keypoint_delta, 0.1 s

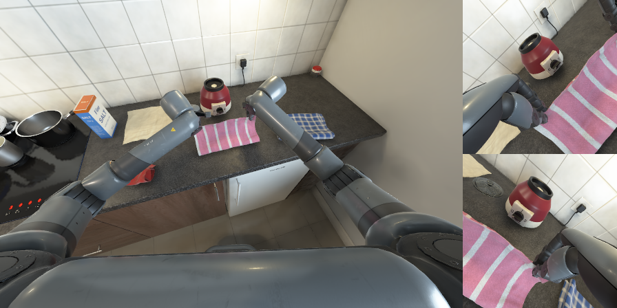R 87 494 555, 0 100 0, -27 0 96, 0, tips 16 41 124, 24 52 125, 6 50 126, -13 48 120. L -147 490 490, 1 100 2, 3 2 -100, 0, tips 16 -40 124, 24 -52 125, 6 -50 125, -13 -48 121. Base. Head -2 55. Camera 1511, 0 82 57, 100 0 0

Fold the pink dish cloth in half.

R493521521506499483503502491t503522492i499486494m500492496r500500500 L495522523500499482500502482t503479491i499515494m500507496r499499500 B500500500
